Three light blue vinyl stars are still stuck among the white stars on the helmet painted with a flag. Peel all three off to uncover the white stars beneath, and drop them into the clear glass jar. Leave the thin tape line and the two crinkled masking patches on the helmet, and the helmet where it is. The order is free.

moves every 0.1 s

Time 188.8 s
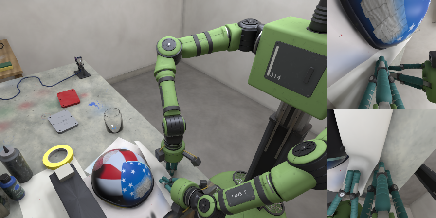C539 R508670378500600500501500600018e504577438 L500669364442547567460412527003e584594327

hold
hold
R500500499
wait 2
R500499500
hold
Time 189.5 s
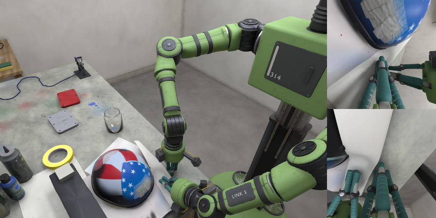C539 R508670378500600500501500600018e504577438 L500669364442547567460412527003e584594327

hold
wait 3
R499501500
R499502500
hold
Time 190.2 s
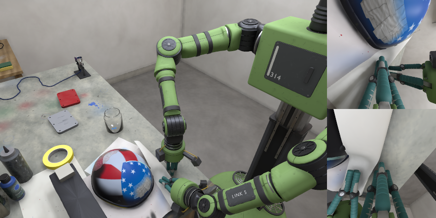C539 R508670378500600500501500600018e504577438 L500669364442547567460412527003e584594327

hold
R500501499
hold
hold
R500500499
hold
R500499499
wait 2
